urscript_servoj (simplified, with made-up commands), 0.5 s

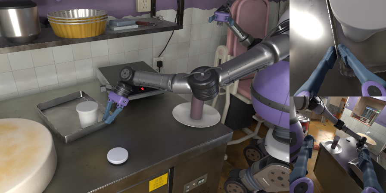R joints 45 20 -19 99 -59 87 -53, 423 -65 350, -38 92 -7, 92 38 11, 100. L joints 52 50 -48 53 -153 76 82, 574 670 33, 11 61 -79, 98 -18 0, 2. Torso joints 228. Camera -67 1215 581, 55 -69 -47, -78 -62 0
right: servoj([0.7848, 0.3522, -0.3396, 1.7297, -1.0211, 1.5225, -0.9203])
right: rq_move(0)
left: servoj([0.9098, 0.8671, -0.8447, 0.9243, -2.6691, 1.3347, 1.4265])
left: rq_move(250)
set_torso([0.228])

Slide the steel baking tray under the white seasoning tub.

right: servoj([0.7841, 0.3527, -0.3392, 1.7308, -1.0209, 1.5224, -0.9200])
left: servoj([0.8914, 0.9432, -0.9067, 1.0317, -2.6052, 1.3515, 1.4842])
left: rq_move(254)
